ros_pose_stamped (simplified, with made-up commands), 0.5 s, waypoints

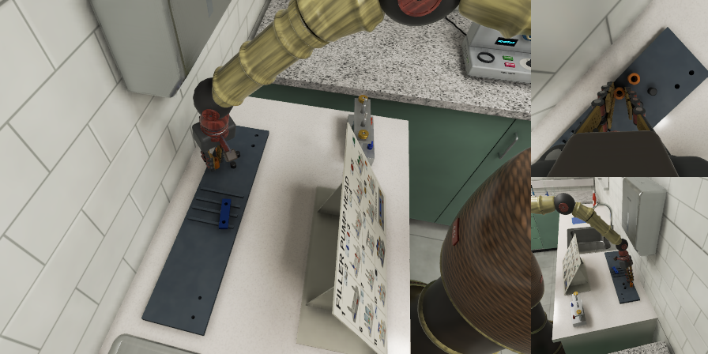R 819 -38 46, 20 -16 -97, -61 -79 1, 20. Base. Camera 480 479 779, 21 -56 -81, -94 -33 -1
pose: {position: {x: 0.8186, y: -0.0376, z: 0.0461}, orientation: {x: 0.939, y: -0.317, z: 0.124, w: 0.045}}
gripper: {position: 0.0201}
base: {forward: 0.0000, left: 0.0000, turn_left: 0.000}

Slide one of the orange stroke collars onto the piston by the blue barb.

pose: {position: {x: 0.6937, y: -0.1072, z: 0.1455}, orientation: {x: 0.885, y: -0.446, z: 0.116, w: 0.061}}
gripper: {position: 0.0146}
